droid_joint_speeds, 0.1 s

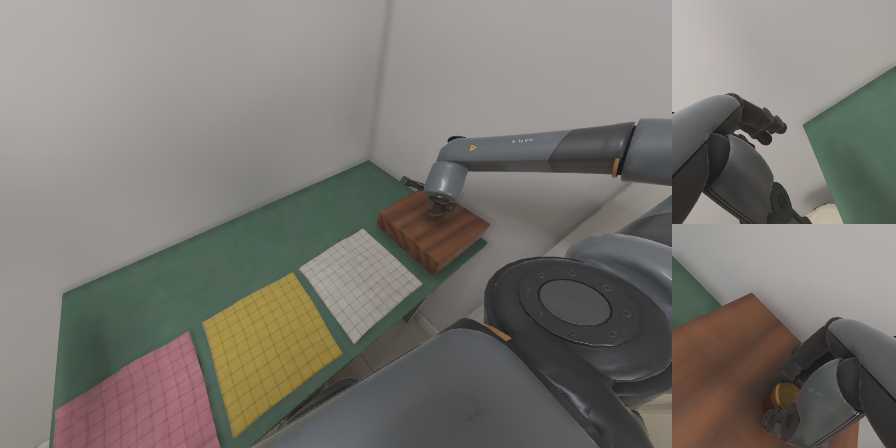R joints 73 113 -96 117 -127 68 -76, 415 -512 891, 0 -7 -100, 36 -93 7, 15, tips 17 28 123, 25 60 125, 6 59 124, -14 43 56. L joints -11 57 35 138 57 -99 34, 420 437 1059, 0 -1 -100, -96 -26 0, 96, tips 17 13 122, 29 -106 123, 6 -107 125, -18 -107 121. Torso joints 628. Base. Head -26 49. Camera 121 -35 1380, 59 -29 -75, -44 -90 0

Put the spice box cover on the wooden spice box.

[-0.04, -0.05, -0.02, -0.03, -0.04, -0.03, 0.05, 1.00, 0.000, 0.000, 0.000, 0.000, 0.000, 0.000, 0.000, 0.000, 0.000, 0.000, 0.000, 0.000, 0.00, 0.00, 0.00, 0.00, 0.00, 0.00, 0.00, 0.00, 0.000, 0.000, 0.000, 0.000, 0.000, 0.000, 0.000, 0.000, 0.000, 0.000, 0.000, 0.000, 0.000, 0.000, 0.000, 0.00, 0.00, 0.00]
